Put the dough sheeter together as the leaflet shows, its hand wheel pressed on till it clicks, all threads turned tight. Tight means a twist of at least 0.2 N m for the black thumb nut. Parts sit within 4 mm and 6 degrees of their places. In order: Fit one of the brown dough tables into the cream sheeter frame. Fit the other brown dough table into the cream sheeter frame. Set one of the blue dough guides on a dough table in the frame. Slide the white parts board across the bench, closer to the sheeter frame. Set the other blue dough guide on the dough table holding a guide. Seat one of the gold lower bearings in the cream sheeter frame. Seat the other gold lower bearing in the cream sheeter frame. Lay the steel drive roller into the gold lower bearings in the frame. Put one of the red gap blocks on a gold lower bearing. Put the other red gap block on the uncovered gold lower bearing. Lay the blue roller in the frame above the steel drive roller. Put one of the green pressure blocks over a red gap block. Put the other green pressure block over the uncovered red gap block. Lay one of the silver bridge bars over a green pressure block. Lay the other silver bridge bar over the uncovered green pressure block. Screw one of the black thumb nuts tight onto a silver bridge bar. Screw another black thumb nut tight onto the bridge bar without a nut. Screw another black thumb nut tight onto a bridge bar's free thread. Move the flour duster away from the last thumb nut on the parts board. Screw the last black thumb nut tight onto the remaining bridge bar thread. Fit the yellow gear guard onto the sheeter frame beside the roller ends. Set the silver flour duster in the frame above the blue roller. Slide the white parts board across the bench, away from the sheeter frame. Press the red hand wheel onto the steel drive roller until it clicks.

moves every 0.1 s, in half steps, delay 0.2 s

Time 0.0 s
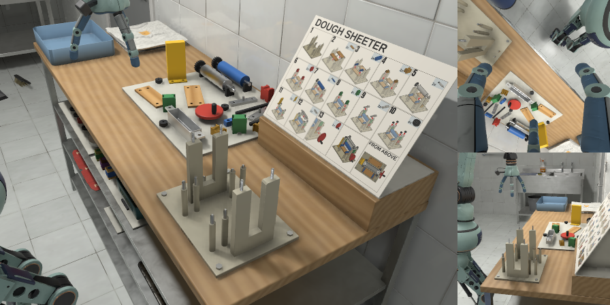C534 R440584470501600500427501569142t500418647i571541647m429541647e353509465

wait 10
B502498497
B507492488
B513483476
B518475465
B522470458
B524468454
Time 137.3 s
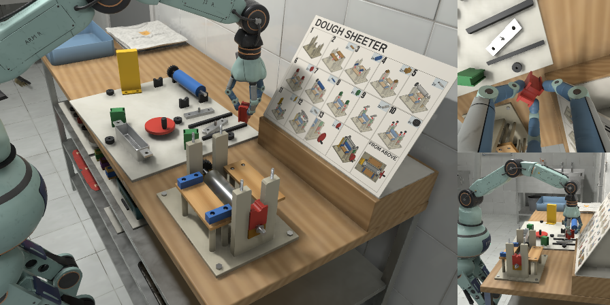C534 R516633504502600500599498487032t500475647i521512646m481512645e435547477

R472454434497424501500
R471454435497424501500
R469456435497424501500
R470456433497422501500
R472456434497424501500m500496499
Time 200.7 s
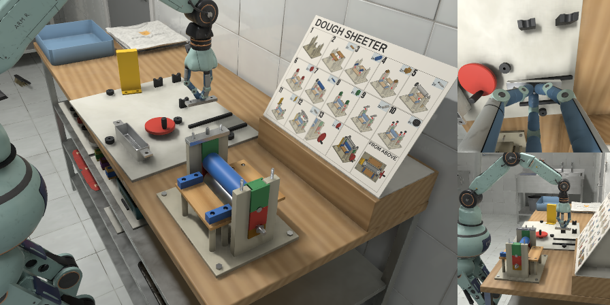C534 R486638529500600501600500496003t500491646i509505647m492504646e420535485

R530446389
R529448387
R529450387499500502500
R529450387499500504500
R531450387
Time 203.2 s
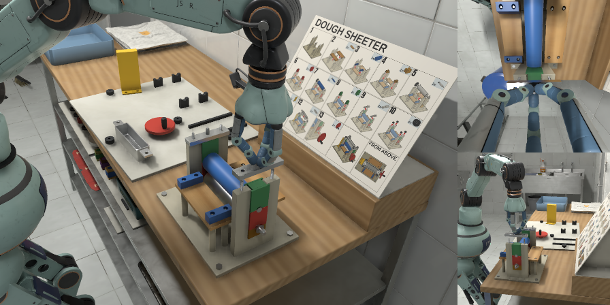C534 R518607402500600501600500502002t500491646i509505647m493504646e436546430

hold
R500502500502500501500
R500506500504502501500
R500508500506502502500
R502508501506502502500
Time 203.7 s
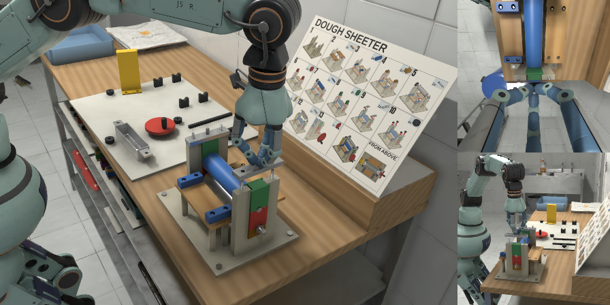C534 R518608402499600503600501501002t500491646i509505647m493504646e437547430

R502510501504502501500i484488488
R500510500
R498510499
R498510499
R500510500
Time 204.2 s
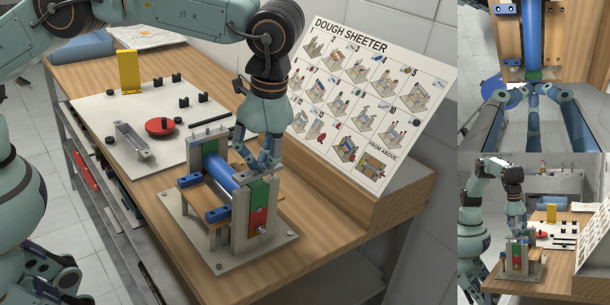C534 R518611402498600505600502500002t500491646i509505647m493504646e438549429

R500508500
R500510500
R500510500
R500510500
R500508500
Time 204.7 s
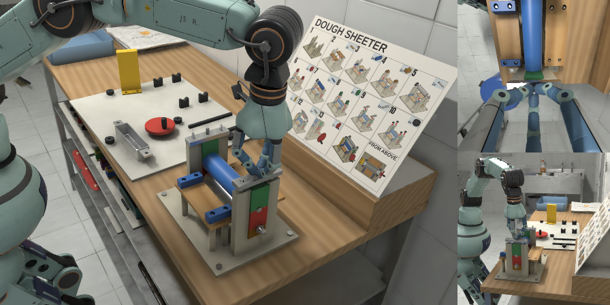C534 R518614402498600505600502500002t500491646i509505647m493504646e438549429

R500510500
R500510500
R500506500
R500502500
hold
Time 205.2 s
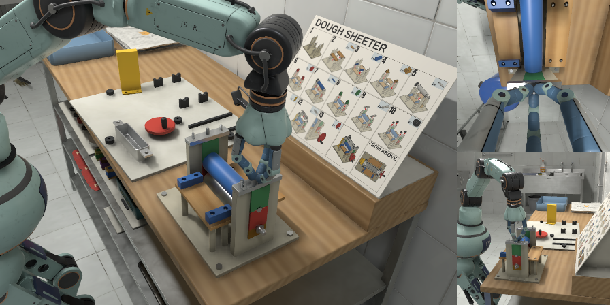C534 R518616402498600505600502500002t500491646i509505647m493504645e438549429

hold
R500504500t500506497i491494495m507496496
Rt500499500i499500500m501500500
Rt500498500i502501500m498501500
Rt500496500i503502500m497502500
hold
Rm498501500
Ri502501500
hold
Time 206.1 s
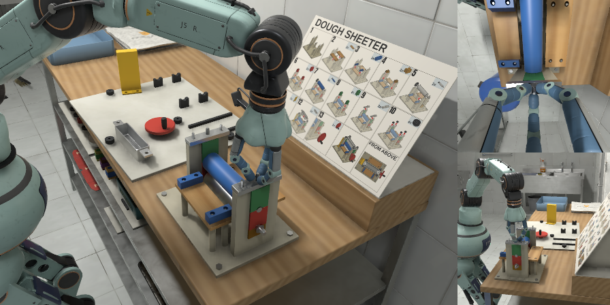C534 R518617402498600505600502500011t500487646i513507647m489506646e438549429

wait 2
R500480500
R499460504500498500500
R499456513500492500500t500499500
R501466526500484500500m499501501
R501484548501470498500
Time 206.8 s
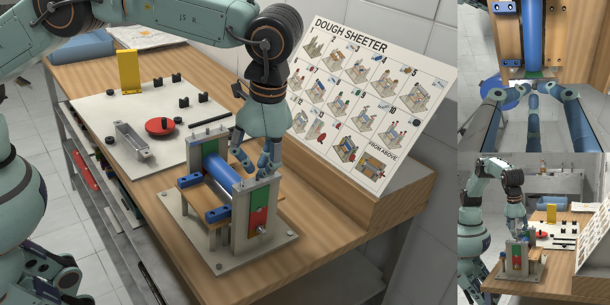C534 R518609404498600505600502504012t500486646i513507647m489506646e437548429

R499502570501456498500t500497500i502501500m496502501
R498524594501442498500
R499540613501430498500t500495500i504502500m495503500
R501550620501426498500i503502500
R500552622501424498500t500495500i504503500m496503500
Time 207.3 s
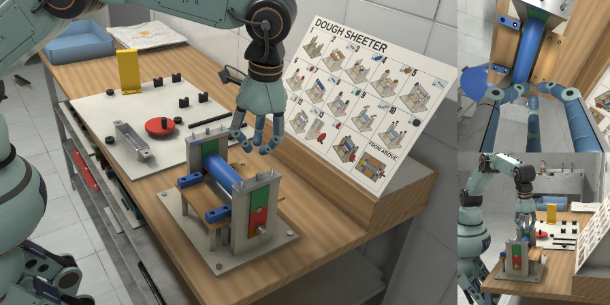C534 R518613425497600505588500547018t500483646i515508647m485508647e435542441

R498554621501424498500t500497500i503502500
R496554621501426498500t500496500i504502500m496502500
R492556621503428499500
R486554619503430497500t500496500i504502500m496502500
R480556619502432494500
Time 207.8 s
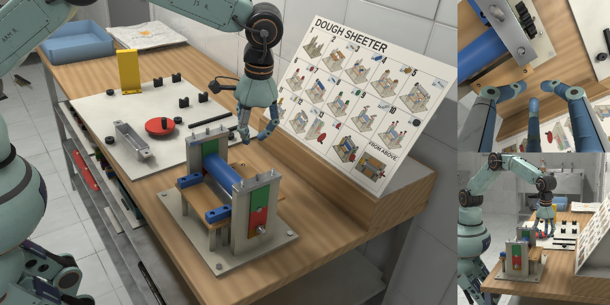C534 R517628458496600502537499593030t500477646i520511647m480512647e436542456

R476554617502436494500t500497500i503502500m497502500
R474554618501436496500
R474556618501436496500
R474556612500440496500
R476550600500446496500
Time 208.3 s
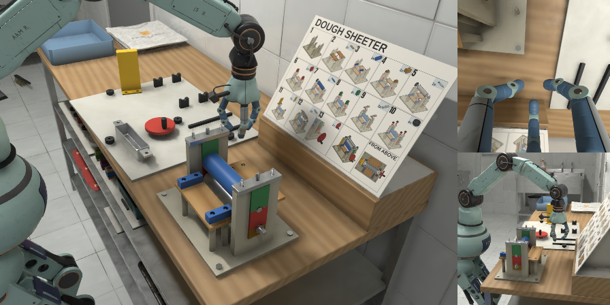C534 R510645493499600501470499595038t500473646i524514647m476514647e435544471

R481540576501458498500
R488528549500472500500
R493514523500486500500
hold
hold
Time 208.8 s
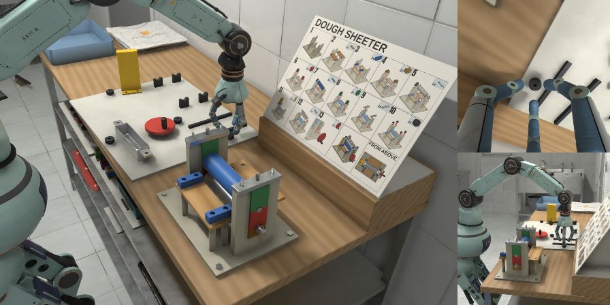C534 R507653508500600500444500583039t500473646i524514647m476514647e435549481

hold
hold
R500516500
R500532500501500498500
R499534502
R499526502
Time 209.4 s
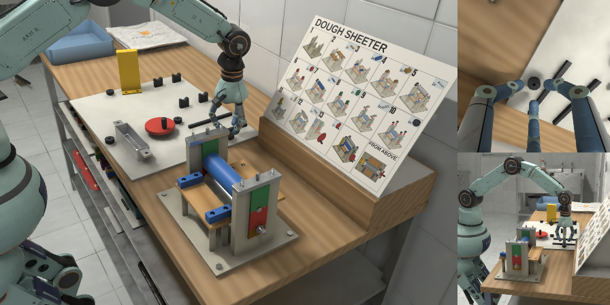C534 R507655508501600500444500583039t500473646i524514647m476514647e435550481

R500514500
hold
hold
Rt500505500i496498500m504497500
hold
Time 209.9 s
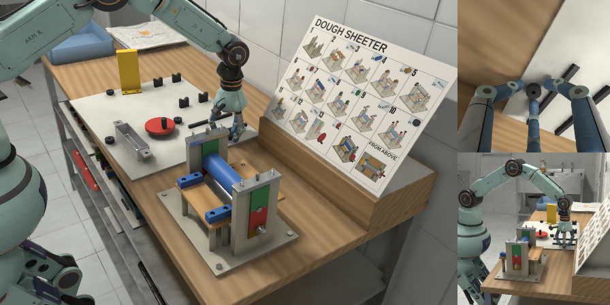C534 R507659508501600501444500583039t500473646i524514647m476514647e436552481

Rt500505500i496498500m504497500
Rt500505500i496497500m505498500
Rt500505500i496497500m505498500
Rt500505500i496497500m505498500
Rt500505500i495497500m505497500
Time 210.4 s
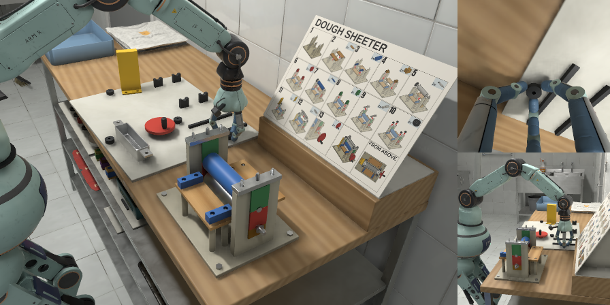C534 R507659508501600501444500583024t500481647i518510647m483510647e436552481

Rt500502499i496498498m504497498
Rt500505497i492496495m508495495
Rt500508495i488494493m512493493
Rm511494494
Ri490495495
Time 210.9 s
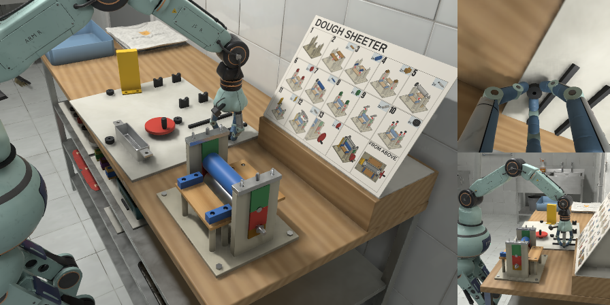C534 R507659508501600501444500583021t500482646i517509646m484509646e436552481

hold
hold
R500480500
R500456496
R499432480500496500500
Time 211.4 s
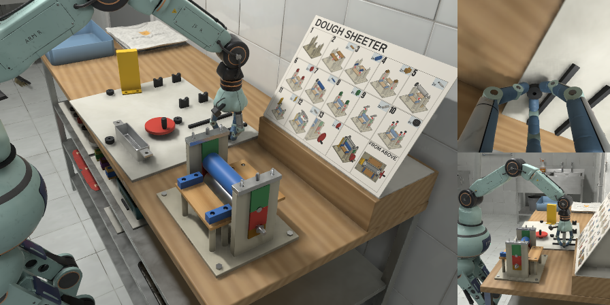C534 R507656508501600501444500583021t500483646i517509646m484509646e436551481

R496418460499490502500
R495408436499482502500
R491408417499476502500
R492408405498474499500
R491412400497472501500
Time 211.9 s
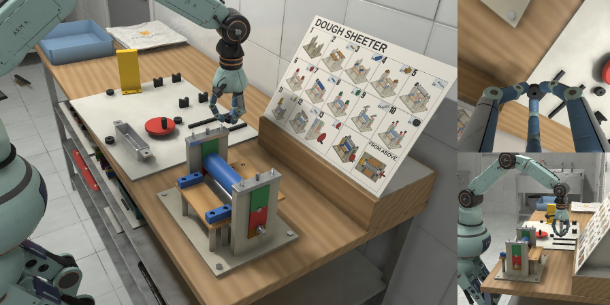C534 R505633493501600501432500573021t500483646i517509646m484509646e428538473

R490414398499470502500
R490418398499472502500
R491418396497470501500
R490424398497470501500
R492442409499474502500
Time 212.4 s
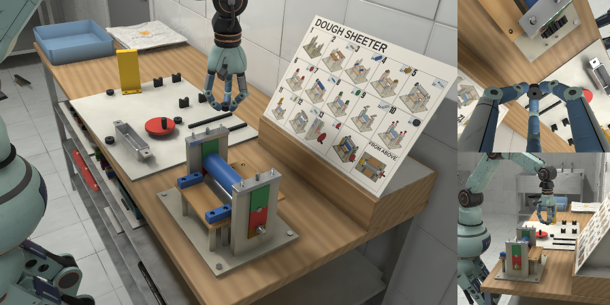C534 R502612467501600500416501554021t500483646i517509646m484509646e419526461

R494460421499478502500
R496488443499482502500
R497512463499486502500
R498530482500492500500
R498536493
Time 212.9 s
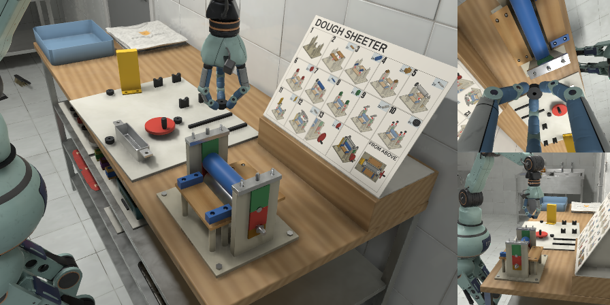C534 R501606448500600500407500536021t500483646i517509646m484509646e416524454

R501524498
hold
hold
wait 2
R500502500
R500506500
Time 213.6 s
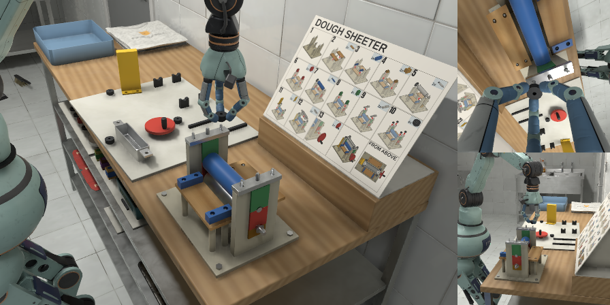C534 R501610448500600500407500536021t500483646i517509646m484509646e417524454

R502510501
R502512501
R500512500
R500510500
R500510500
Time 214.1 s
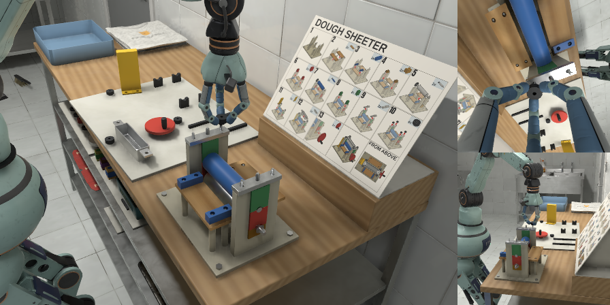C534 R501612448500600500407500536021t500483646i517509646m484509646e418525454

R500512500t500507497i490496496m511493494
R500512500
R500512500
R500508500
R500500500
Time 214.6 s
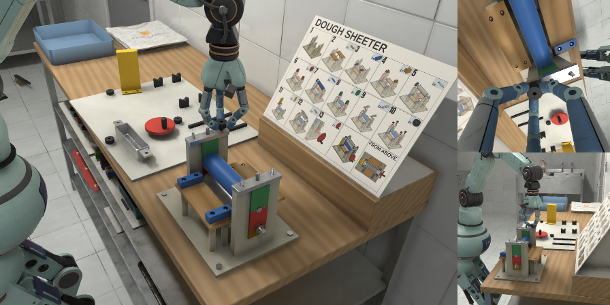C534 R501615448500600500407500536021t500483646i517510646m484509646e419525454

hold
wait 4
R502500501500548500500
R500500500500598500500t500511495i484492492m516491491
R500502500500616500500t500514493i480490489m519488488
R502502501498618499500
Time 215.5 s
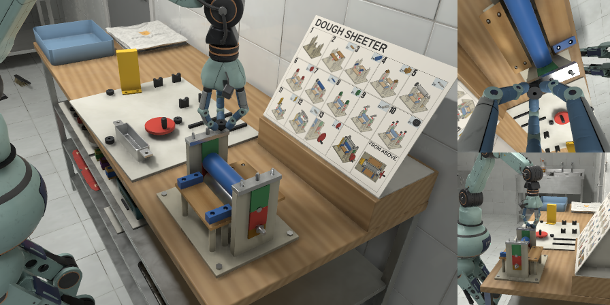C534 R501615448500600500418500557021t500483646i517509646m485510646e418525454

R502500501497616501500
R502500501500618500500i479492489
R502500501500618500500
R502500501498620499500
R504500501498618499500
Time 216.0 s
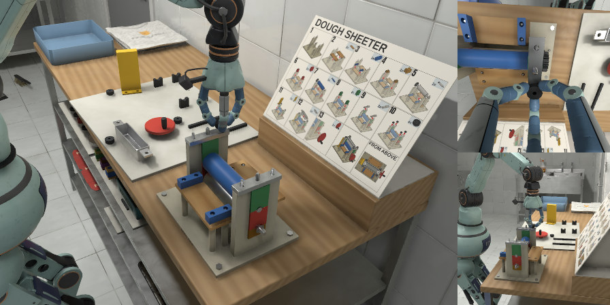C534 R501615447500600500515500599020t500483646i518507646m486510645e419525454

R504500501500620500500i478494489m517487489
R504500501500618500500
R504500501498616499500
R504500501498618499500
R504500500498618499500
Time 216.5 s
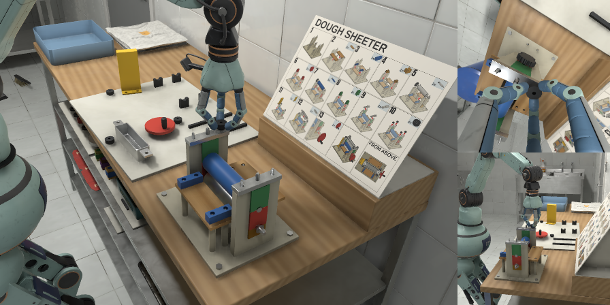C534 R500615448500600500595500531020t500482646i517507646m485508645e419525454

R504500500498620499500
R503500499498618499500
R503500499498618499500
R503500499498620499500
R503500499498618499500t500516492i481494490
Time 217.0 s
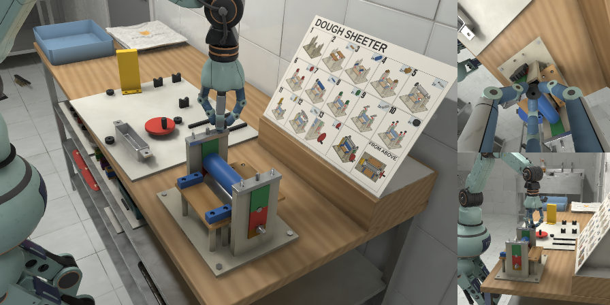C534 R501615448500600500570500429020t500482646i515508646m484508646e419526454

R503500499498616499500
R503500499498618499500
R501500498498618499500t500515493i482492490m521490488
R501500498498620499500
R501500498498618499500
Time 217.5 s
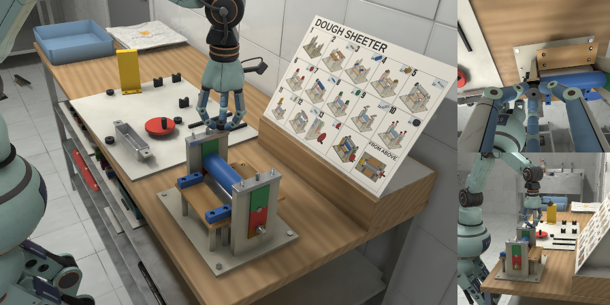C534 R501615448499600500468500405020t500483646i514509646m483508646e419526454

R501500498498618499500
R500500500498610499500
R500500500500568500500
R500500500500524500500
hold
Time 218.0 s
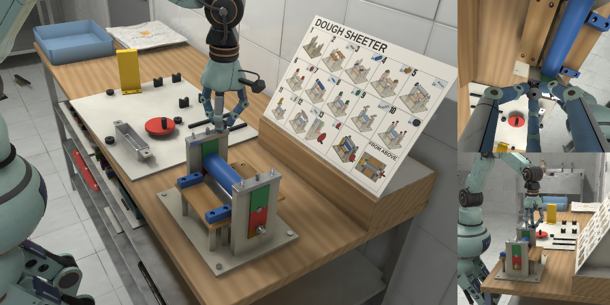C534 R501615448500600500402500480020t500483645i515509646m483509646e419526454

hold
Rt500510496i486493493m516491492
Rt500504499i495498498m506497498
Rt500499500i501501500m499501500
Rt500497500i502502500m497502500
R500502500
hold
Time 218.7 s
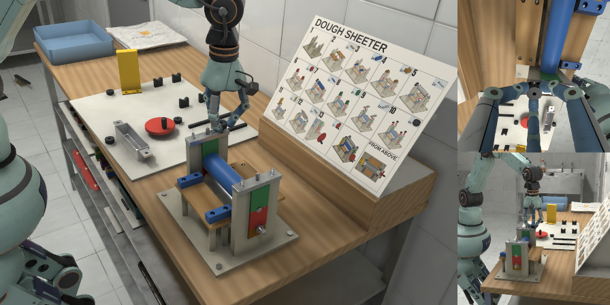C534 R501615448500600500401500484024t500481646i517510646m482510646e419525454

R500500500500492500500
R500490500500450500500
R500484500502406501500t500499500i501500500
R500488500502384501500t500498500i502500500
R500496500503382499500
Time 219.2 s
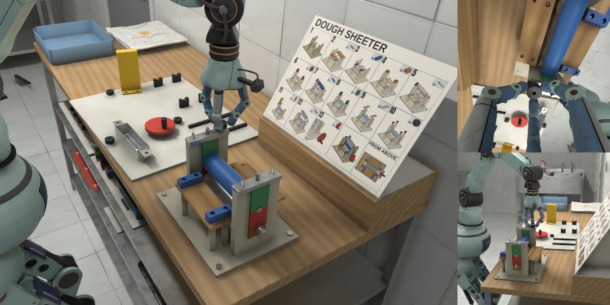C534 R501613448500600500413500450027t500480646i518511646m480511646e418525454

R500500500503380499500
R500500500500382500500
R500500500500382500500t500499500
R500500500502382501500
R501500498502380501500
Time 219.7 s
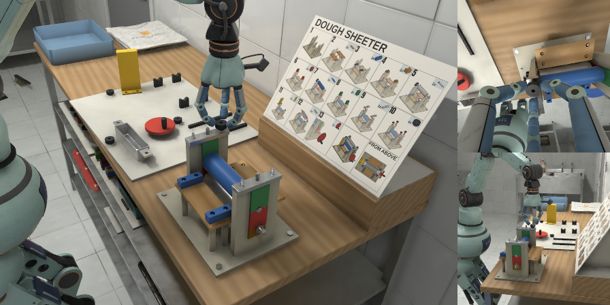C534 R501613448500600500506500400029t500478646i520511646m480511646e418525454

R501500498502382501500
R500500500502382501500
R500500500502380501500
R500500500503382499500
R500500500503382499500
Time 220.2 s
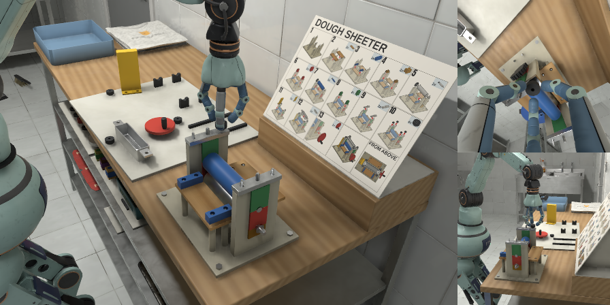C534 R501613447500600500596500472029t500477646i520511646m480511646e418525454

R500500500500380500500
R500500500500380500500
R501500503502382501500
R500500500502380501500
R500502500500380500500
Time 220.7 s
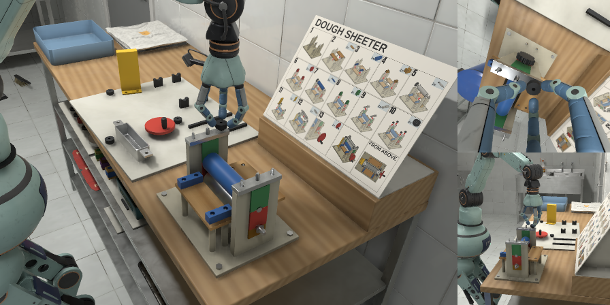C534 R501613448500600500575500566029t500477646i520511646m480511646e418525454

R500500500501382498500
R500500500502382501500
R500500500502380501500
R500500500502382501500
R500500500501382498500
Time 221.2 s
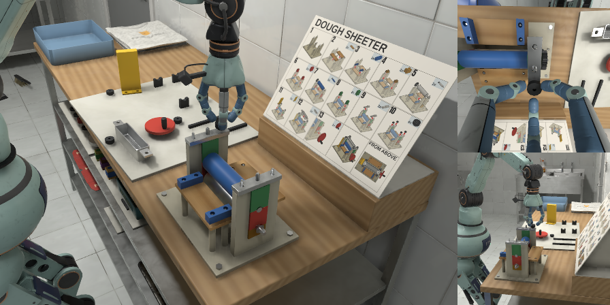C534 R501613448500600500474500596029t500477646i520511646m480511646e418525454

R500508500501382498500
R500516500500390500500t500504500i496498500m504498500
R500514500500430500500
R500504500500476500500m504498500
Rt500504500i501500500m500501500
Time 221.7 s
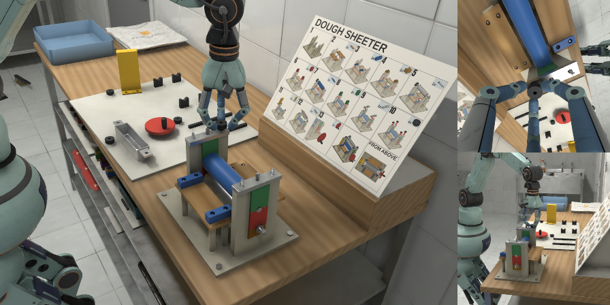C534 R501615448500600500406500533024t500480646i518510647m482510647e419526454

Rm500501500
Rt500504501
Rt500502499i494496498m506497498
Rt500506496i487493494m513493494
R498500499500508500500t500509494i484491492m517490491
R500500500500548500500m515492492
R500500500500594500500i486493493
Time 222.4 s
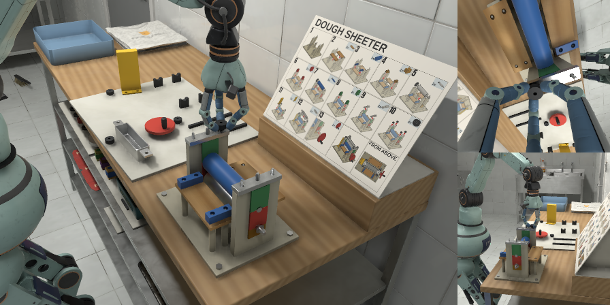C534 R501615448500600500406500535020t500483646i517509646m484509646e419525454

R500498500500614500500t500510495i484493492m515492492
R500498500498618499500t500512495i482492491m516491491
R500500500498620499500t500513494i480491490m518490490
R500500500500620500500t500514493i479491489m519489489
R502500501500618500500m518489489
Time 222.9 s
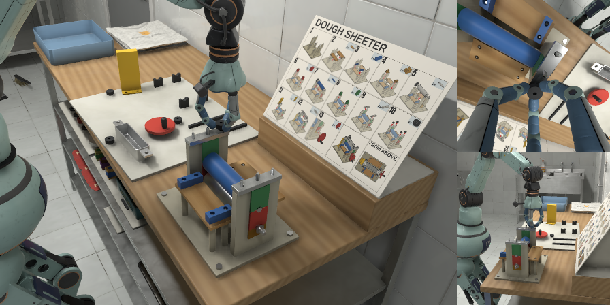C534 R501615447500600500468500595020t500483646i517509646m485508646e418525454

R501500503499618502500
R501498503497618501500
R502500501498618499500
R504500501498620499500
R504498501498618499500
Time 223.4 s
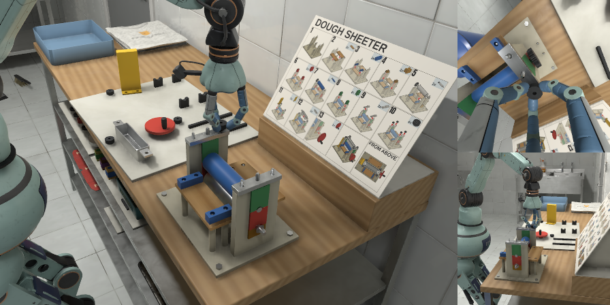C534 R501615447499600500571501570019t500483646i517508646m485507646e419526454

R504500501498618499500
R504500501498618499500m518492490
R504500501498618499500
R504500500498618499500
R504500500499620497500
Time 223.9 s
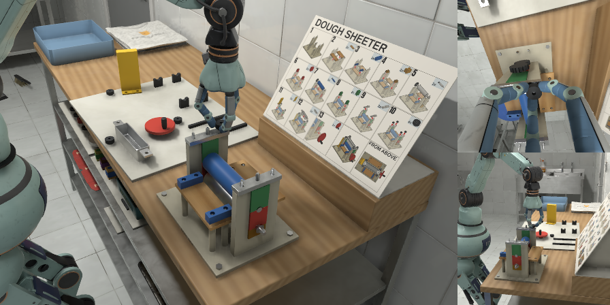C534 R500615447499600500595501467020t500482646i516508646m484506646e419526454

R504500500499620497500
R504500500498618499500
R504500500500620500500
R504500500498620499500
R503500497498618499500t500515492i482490490m520492489
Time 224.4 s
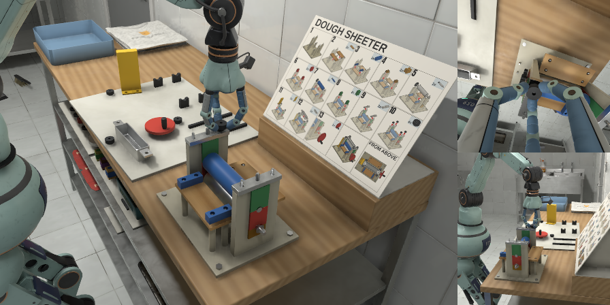C534 R500616448500600500512500401020t500483646i516509646m483507646e419526454

R503500497498618499500
R503500497498618499500
R503500499498618499500
R501500498498610499500
R501500498500568500500
